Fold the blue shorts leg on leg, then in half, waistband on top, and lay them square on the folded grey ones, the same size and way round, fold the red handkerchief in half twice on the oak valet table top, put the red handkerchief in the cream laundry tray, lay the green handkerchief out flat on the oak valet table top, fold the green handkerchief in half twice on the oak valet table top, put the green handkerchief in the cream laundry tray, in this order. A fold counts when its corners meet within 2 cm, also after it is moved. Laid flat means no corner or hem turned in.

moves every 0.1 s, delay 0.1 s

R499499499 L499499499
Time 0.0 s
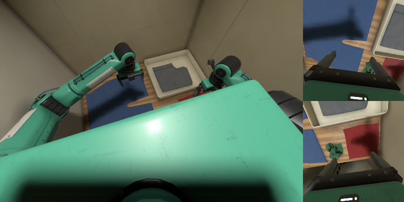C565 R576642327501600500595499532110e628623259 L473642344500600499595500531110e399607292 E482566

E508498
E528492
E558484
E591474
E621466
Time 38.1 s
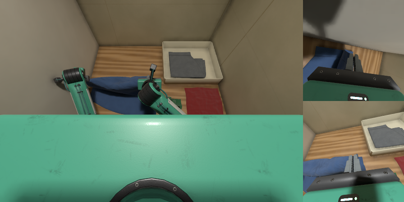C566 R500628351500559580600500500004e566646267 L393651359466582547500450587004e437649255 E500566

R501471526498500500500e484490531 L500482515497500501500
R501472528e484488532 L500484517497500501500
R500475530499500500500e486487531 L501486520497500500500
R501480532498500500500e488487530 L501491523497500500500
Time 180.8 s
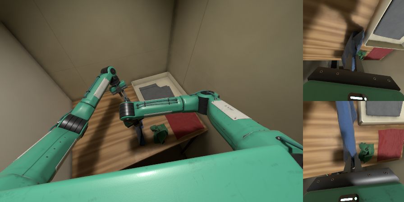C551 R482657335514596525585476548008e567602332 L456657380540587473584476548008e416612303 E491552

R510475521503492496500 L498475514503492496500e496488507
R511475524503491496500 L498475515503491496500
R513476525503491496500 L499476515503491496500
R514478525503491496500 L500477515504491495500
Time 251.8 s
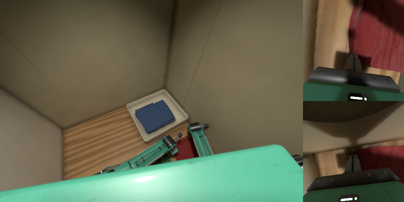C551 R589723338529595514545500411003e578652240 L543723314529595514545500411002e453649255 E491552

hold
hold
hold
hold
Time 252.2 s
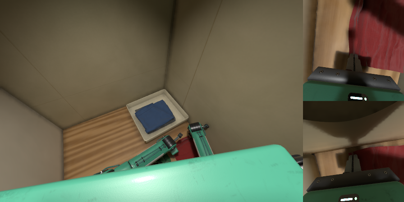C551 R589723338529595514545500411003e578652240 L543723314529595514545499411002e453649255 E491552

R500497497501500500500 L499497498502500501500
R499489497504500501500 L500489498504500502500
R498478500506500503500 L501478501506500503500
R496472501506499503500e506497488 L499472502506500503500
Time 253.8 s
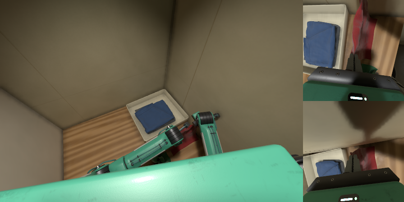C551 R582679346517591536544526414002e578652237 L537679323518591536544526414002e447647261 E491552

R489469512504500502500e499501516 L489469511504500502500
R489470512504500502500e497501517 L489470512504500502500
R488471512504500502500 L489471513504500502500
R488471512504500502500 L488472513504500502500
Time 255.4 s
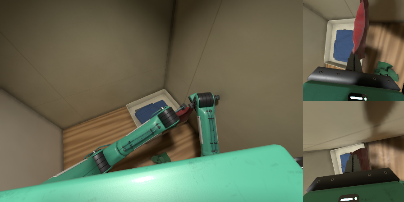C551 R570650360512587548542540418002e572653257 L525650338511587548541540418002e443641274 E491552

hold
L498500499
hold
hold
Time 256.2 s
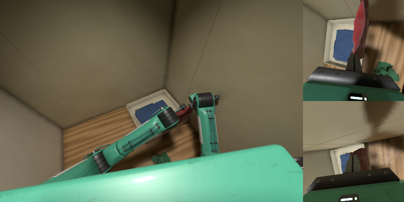C551 R570650360512587548542540418002e572653256 L525651338511587548541540418002e443641274 E491552

R499499499
L499499498
B500500501
B499499507
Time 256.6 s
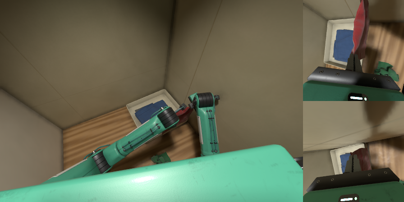C551 R570651360512587548542540418002e572653256 L525651337511587548541540418002e443642274 E491552

B498496518
B497493530
B496491540
R500499499 B495490550
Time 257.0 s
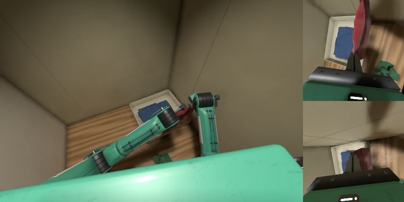C551 R570650360512587548542540418002e572653256 L525651337511587548541540418002e443642275 E491552

B494488559
B493486567
B493485573
B493484577
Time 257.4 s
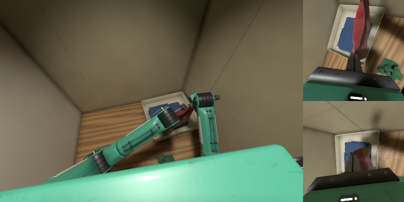C551 R570650360512587548542540418002e572653257 L525651337511587548541540418002e443642274 E491552

B492483581
B492482582
B492482583
B493483579
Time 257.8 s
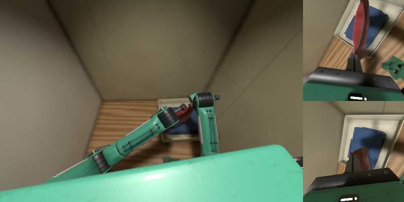C551 R570650360512587548542540418002e572653255 L525651338511587548541540418002e444642276 E491552

B493484576
B493485571
B494487565
B495489555
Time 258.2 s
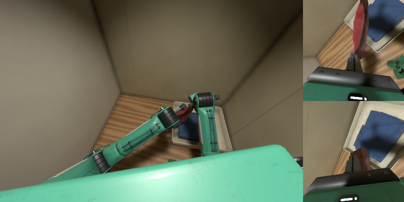C551 R570651360512587548542540418002e572653257 L525651338511587548541540418002e443642274 E491552

B495490546
B496492536
B498495525
B499498514
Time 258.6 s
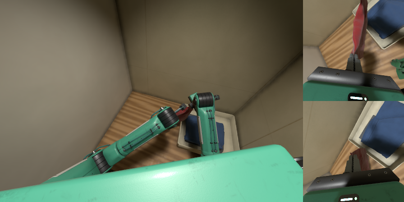C551 R570650361512587548542540418002e572653256 L525651338511587549541540418002e443642275 E491552

hold
hold
hold
hold
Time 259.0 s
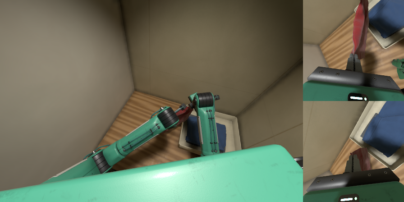C551 R570650360512587548542540418002e572653257 L525651337511587548541540418002e443642274 E491552

hold
hold
hold
hold
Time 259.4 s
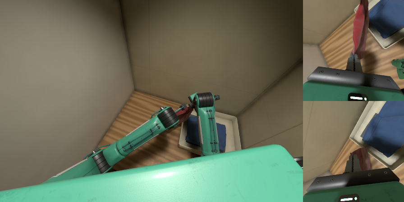C551 R570650360512587548542540418002e572653257 L525651337511587548541540418002e443642274 E491552

hold
R498499499 L498499498
R494499498500499500500 L494499497500499500500
R488499498 L489499495499498499500
R481499497499498499500 L484500494499498499500
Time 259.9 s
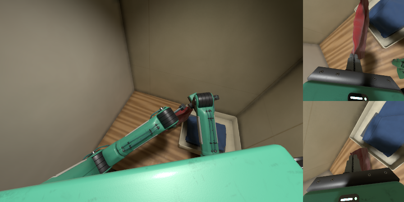C551 R568651360511587548543540419002e571653256 L523650337511587548542540419002e441642273 E491552

R477500497498497499500 L480501493499497499500
R475501497498496499500 L478502492499496499500
R475502498499496499500 L478502492498496499500
R474502498499496499500 L478503493498496499500
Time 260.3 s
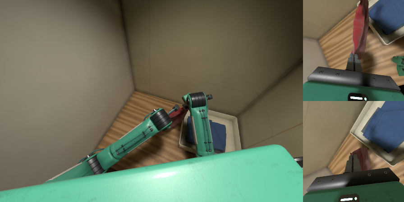C551 R558651360510588547547537420002e567653258 L515651334510588547547538420002e436644269 E491552

R474503498498496499500 L479504493498496498500
R475506498498496499500 L479507492498496498500
R477509499498496499500e494500504 L480509493498496499500
R479512499498497499500e496500502 L482513493498496499500
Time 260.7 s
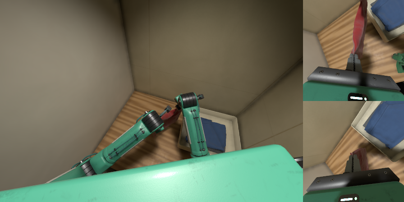C551 R549654360509589545552534422002e564653258 L507654332510589545551534421002e431645265 E491552

R481515499498497499500 L485515494498497499500
R482517500498497499500 L486517496498497498500
R483518501497497498500 L486519498497497498500
R486519504498498498500 L488519502497498498500
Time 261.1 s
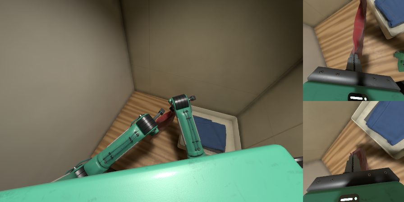C551 R541660360509590543556531423002e562653258 L501661330509590543556531423002e425647260 E491552

R489520507498499498500 L490520505498499498500
R492520509498500498500 L491520509498499498500
R493518511497500498500 L492519511498500498500
R492518511 L492518513498500498500
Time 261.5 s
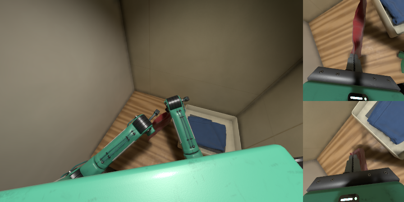C551 R537670364512591539558525422002e559652261 L496670334512591539558526423002e421648256 E491552

R490516513498500499500 L490517514497500498500
R489515513497500498500 L489515514497500498500
R488513514497500498500 L488513514497500498500
R488513515498500498500 L488514514498500498500
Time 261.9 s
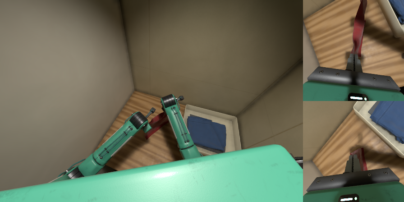C551 R533676369514593535558521421002e556651266 L493676339514592535559521422002e420647257 E491552

R488513515498500498500e494494520 L488514514498500498500
R489514514498500498500 L489514514498500498500
R490514514498500498500 L489513515498500499500
R489514515498499499500 L489514515498500499500
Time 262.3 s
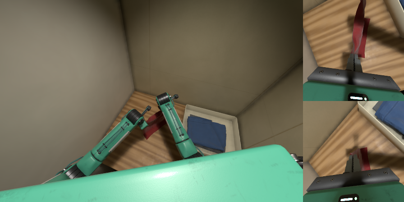C551 R527684377517593532559516421002e552649275 L487684346517593532559516421002e417645260 E491552

R489514515498499499500 L488514515498500498500
R489514514499500499500 L488515514
R488513514499500499500 L488514514499500499500
R489513514499500499500 L489514514499500499500
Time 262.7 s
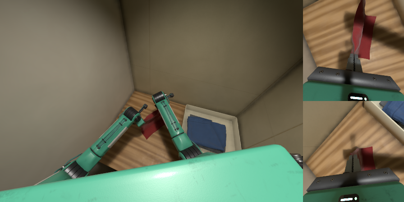C551 R523690383518594529559513421002e548646282 L482690353519594529559513421002e416644262 E491552

R489513515499500499500 L489514514499500499500
R489514514 L489515514499500499500
R489514514499500500500 L488515515
R489514514 L488514515
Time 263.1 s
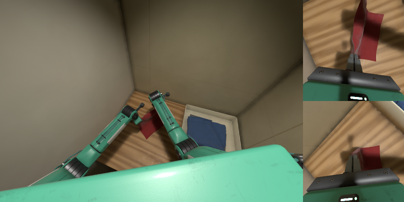C551 R518697389519594528559511420002e544642289 L477697360520594528559511420002e416643266 E491552

R490513515500500499500 L489514514500500500500
R491513513 L491513512499500500500
R492511511500500500500 L492511511
R493508508 L494508509
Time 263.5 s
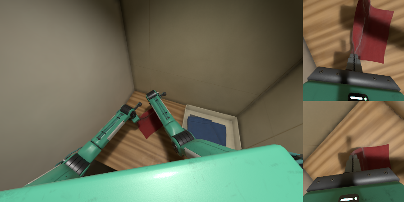C551 R514702395520594527560510420002e541637295 L473702365520594527559510420002e417641268 E491552

R495505506 L495505505500500499500
R498502502500500500500 L497502502
hold
hold
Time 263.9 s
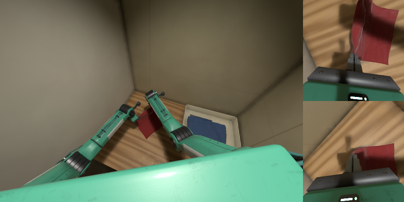C551 R512704397520594527560510420002e538634299 L471705367521594527560510420002e417641270 E491552

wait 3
R501499499 L502499499
R502500499 L502498499
hold
R501499499
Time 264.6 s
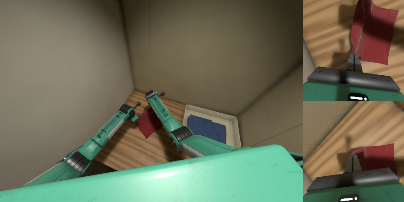C551 R512704397520594527560510420002e539634299 L472704367521594527559510420002e418641270 E491552

hold
hold
R502498496502500501500 L503499497502500501500
R504497492503500502500 L505498493503500503500
R507497488505500504500 L507497489505500504500
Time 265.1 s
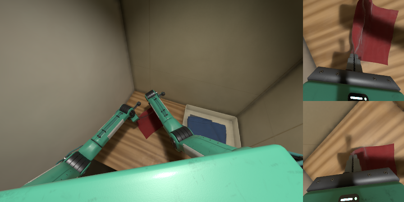C551 R512704397520594528559511420002e539635298 L472704367520594528559511420002e418641270 E491552

R509497487506500505500 L508497487506500505500
R510498486507500505500 L509499486507500505500
R509498487507500505500 L510499486508500506500
R509500487508500505500 L509500486508500506500
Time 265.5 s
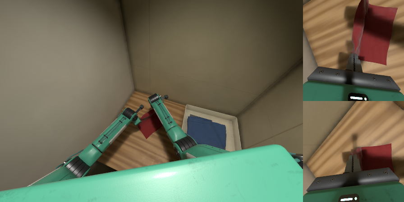C551 R516703392513592537558523422002e545644285 L476704362513592537558523422002e418644263 E491552

R509502487508500506500 L510501486508500506500
R509505487507500506500 L509504487507500505500
R509507488507500505500e516509479 L509507488507500505500
R508509488507500505500 L508509489507500505500
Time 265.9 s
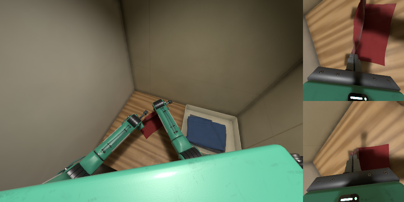C551 R520704387507589545556534425002e549648276 L479705357507589545556534425002e419646259 E491552

R507510489507500505500 L508510489507500505500
R508510490507500505500 L507510489507500505500
R508511489506500505500 L507510489506500505500
R507510489506500505500 L507510488506500505500
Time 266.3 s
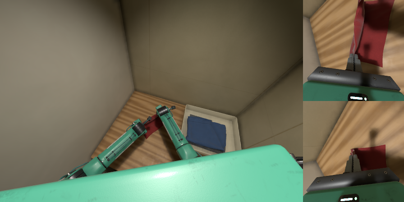C551 R523709383500584555553547429002e556652265 L483710352499584555553547429002e423649252 E491552

R508510489506500505500 L507510489506500505500
R508511489506500504500 L508511489506500504500
R508511489506500504500 L508511489506500504500
R507510489506500504500 L507511488506500504500
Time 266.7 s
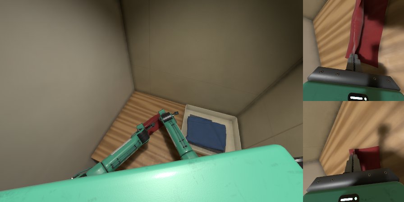C551 R526714379495579562550556433002e560653258 L486714348494578562549556433002e427651248 E491552

R508510489505500504500 L507510489505500504500
R507509490504500503500 L507509489504500503500
R507508491503500502500 L506508490503500502500
R505506492503500502500 L504506493502500501500
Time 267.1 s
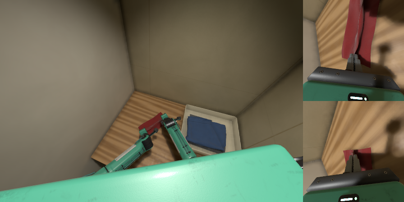C551 R529718375491574566547562437002e563653254 L488718344491574566547562437002e430651246 E491552

R503504494 L503504495502500501500
R501502497
hold
L500499499
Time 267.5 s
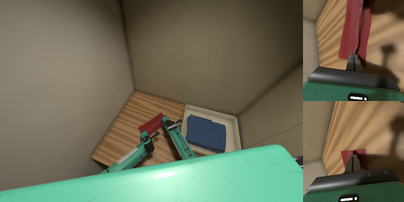C551 R531720373490572568546564439002e564654251 L490720342489572568546565439002e431652244 E491552

R500499499
R500499499500500500512 L500499499500500500512
R499497501 L499497501
R497495503500500500523 L497495503500500500525
R496494504 L496494504
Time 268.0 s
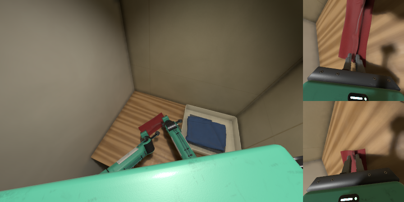C551 R531720373490572568546564439024e563654252 L489720343489572568546565439023e431652245 E491552

R496494504500500500514 L496496503500500500514
R496493504 L496494504
R496494504500500500508 L496495503500500500508
R497494504 L496494504
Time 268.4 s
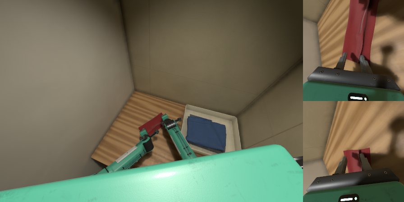C551 R529717375490573568546564438050e562654253 L488718345490572568546565439049e430652245 E491552

R498496503 L497496503
R499497501
L499499500
hold
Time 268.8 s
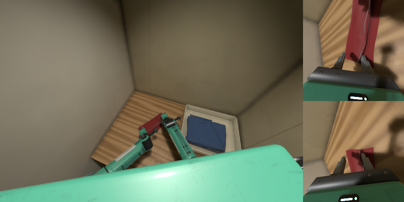C551 R528716377490573568546564438050e562653254 L487716346490572568546565439050e429651246 E491552

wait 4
L499499499
hold
hold
hold
R502499496495500496507 L503499497494500496507
R504500494490499492515e500499511 L506499495489499492515
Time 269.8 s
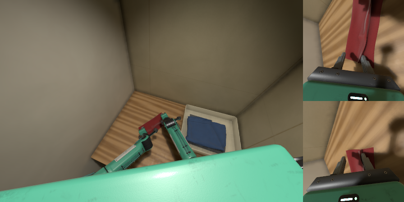C551 R528716377490573568546564438050e562653254 L487717346490572568546565439050e429651246 E491552

R504500495487499490500e498498516 L506499495486499490500
R504501495486500489520e495498519 L505501494486500490506
R503501495486500489500 L503502495486500489500
R503501496486500489515 L503502495486500489504e492496512
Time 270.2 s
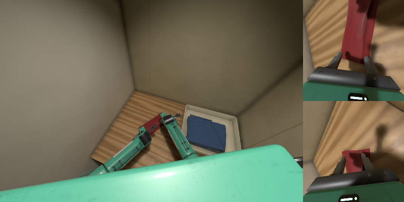C551 R530717374501585553554544428070e560653261 L489717344500585552554544428071e427651248 E491552

R503502495486500489500 L503501496486500489500
R502502495486500490500 L503502495486500490500
R502503497486500490500 L502504496486500490500
R502504498486500489500 L501504498486500489500
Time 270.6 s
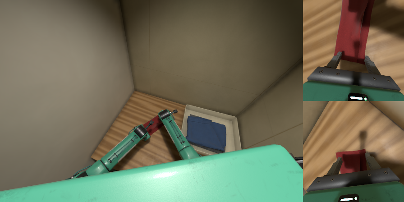C551 R531718373514593535559520422075e556650270 L491718342514593534559520422075e425649253 E491552

R502505498486501489500 L501505498486500489500
R502505497487501490500 L501505497487500490500
R504502494491500493500 L504503493491500493500
R507500490495500496500 L507501490495500496500
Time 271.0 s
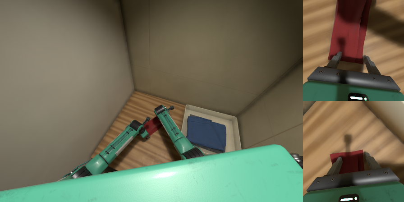C551 R532720372527595518560498420075e551647279 L491720341527595517560497420075e425648257 E491552

R509500487 L509500487
R509500487 L509499487
R509500488 L509499488
R507500489 L508500489
